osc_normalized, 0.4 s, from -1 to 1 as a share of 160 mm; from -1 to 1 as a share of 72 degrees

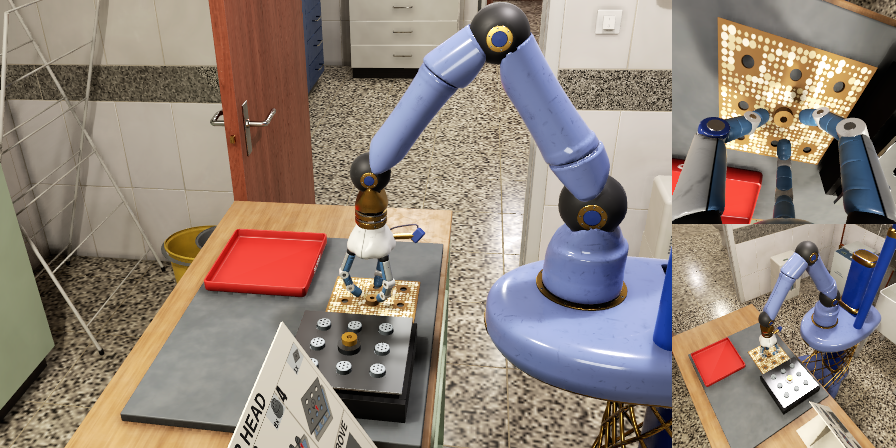R 449 -10 57, 1 0 -100, 28 96 0, 40, tips 0 -28 147, 24 14 146, -24 14 146. Base. Camera 287 1148 841, 17 -86 -48, -98 -17 -5

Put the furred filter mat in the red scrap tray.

[-0.001, -0.006, -0.071, 0.000, 0.000, 0.000, 0.56, 0.000, 0.032, 0.000, -0.020, -0.021, 0.002, 0.024, -0.017, 0.000, 0.000, 0.000, 0.000]
